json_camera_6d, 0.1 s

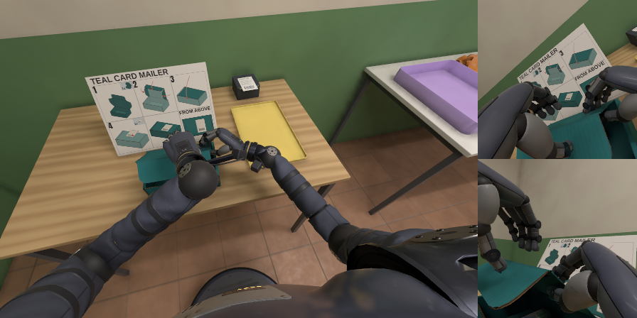R -120 -36 633, -91 29 31, -38 -89 -27, 2, tips 14 34 124, 21 52 125, 5 51 124, -13 49 121, -28 51 109. L -145 -19 562, -21 22 95, 41 90 -12, 50, tips 15 -14 124, 21 -79 125, 4 -79 125, -13 -80 121, -27 -82 109. Base. Head -15 54. Camera 1413, 0 -59 -80
{"right": {"position": [-0.120, -0.036, 0.633], "rotation": [-0.195, 0.357, -0.913, -0.377, -0.887, -0.266], "gripper": 0.002, "thumb": [0.014, 0.034, 0.124], "index": [0.021, 0.052, 0.125], "middle": [0.005, 0.051, 0.124], "ring": [-0.013, 0.049, 0.121], "little": [-0.028, 0.051, 0.109]}, "left": {"position": [-0.145, -0.019, 0.562], "rotation": [0.886, -0.371, 0.278, 0.414, 0.903, -0.117], "gripper": 0.050, "thumb": [0.015, -0.014, 0.124], "index": [0.021, -0.079, 0.125], "middle": [0.004, -0.079, 0.125], "ring": [-0.013, -0.080, 0.121], "little": [-0.027, -0.082, 0.109]}, "base": [0.000, 0.000, 0.000], "head": [-0.254, 0.936]}

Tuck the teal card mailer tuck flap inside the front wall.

{"right": {"position": [-0.120, -0.036, 0.636], "rotation": [-0.197, 0.355, -0.914, -0.380, -0.887, -0.262], "gripper": 0.000, "thumb": [0.010, 0.054, 0.116], "index": [0.020, 0.040, 0.120], "middle": [0.005, 0.044, 0.120], "ring": [-0.012, 0.045, 0.119], "little": [-0.028, 0.051, 0.109]}, "left": {"position": [-0.149, -0.013, 0.594], "rotation": [0.886, -0.370, 0.279, 0.425, 0.888, -0.173], "gripper": 0.050, "thumb": [0.015, -0.014, 0.124], "index": [0.021, -0.079, 0.125], "middle": [0.004, -0.079, 0.125], "ring": [-0.013, -0.080, 0.121], "little": [-0.027, -0.082, 0.109]}, "base": [0.000, 0.000, 0.000], "head": [-0.254, 0.935]}
